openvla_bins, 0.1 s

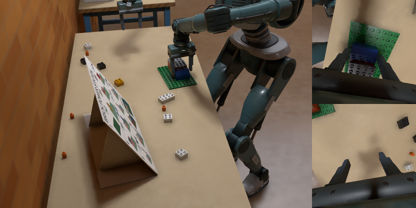R -115 -367 1931, 4 82 57, -96 18 -19, 71. L 114 -153 1818, 5 82 58, -96 20 -20, 71. Base. Camera 977, -4 -82 -58

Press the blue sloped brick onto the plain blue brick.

128 128 128 128 128 128 166 128 124 125 128 128 128 164 128 128 128
